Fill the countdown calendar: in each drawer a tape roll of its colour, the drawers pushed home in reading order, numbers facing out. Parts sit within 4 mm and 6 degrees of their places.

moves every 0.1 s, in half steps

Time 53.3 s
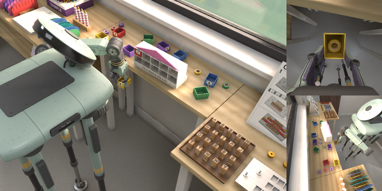C545 R475751522508599512582500443049e385713530

R500458500e500460500
R500460500e500462500
R500462500e500462500
R500464500e500462500
R500462500e500462500
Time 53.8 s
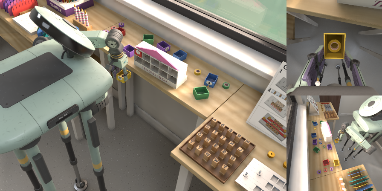C545 R475741522508599512582500443049e385703530

R500462500e500464500
R500464500e500464500
R500466500e500464500
R500464500e500462500
R500460500e500460500
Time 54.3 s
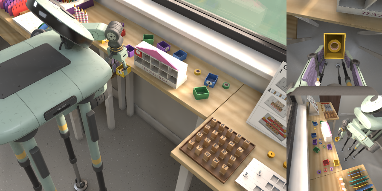C545 R475730522508599512582500443049e385692530

R500460500e500460500
R500460500e500460500
R500460500e500460500
R500460500e500460500
R500462500e500462500
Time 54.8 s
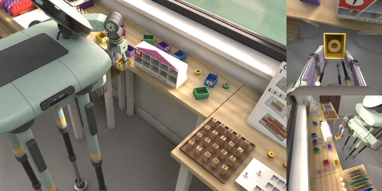C545 R475720522508599512582500443049e385681530

R500466500e498464499
R500470500e497466500
R500476500e497470500
R500482500e499478502
R500490500e500490500
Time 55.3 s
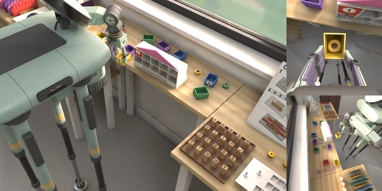C545 R475711522508599512582500443049e384673531

Re500496500
hold
hold
hold
Re504510511
Re512524527
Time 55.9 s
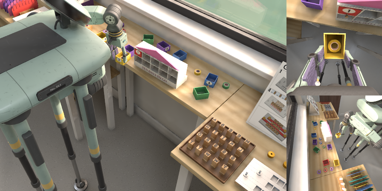C545 R475711522508599512582500443049e385673531

Re517534538
Re516528532
R500500500499500502500
R502498501492500504500e502482491
R504494505482500511500e506466489
